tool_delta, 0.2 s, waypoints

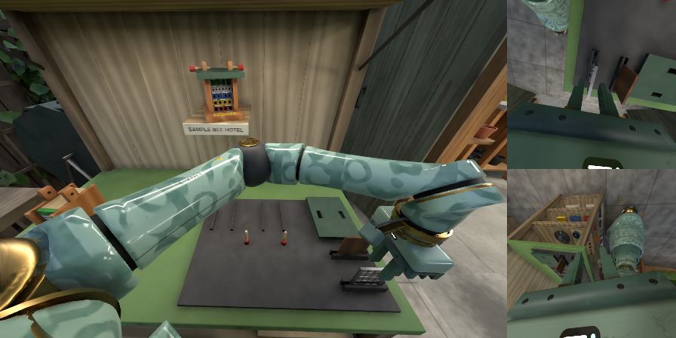R 560 300 -13, -38 88 27, 6 31 -95, 31. L 263 363 175, 0 100 0, 3 0 100, 26. Base. Head 34 34. Camera 1338, 0 57 82, 100 0 0

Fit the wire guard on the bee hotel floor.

R500500500 L501500509 B500500500
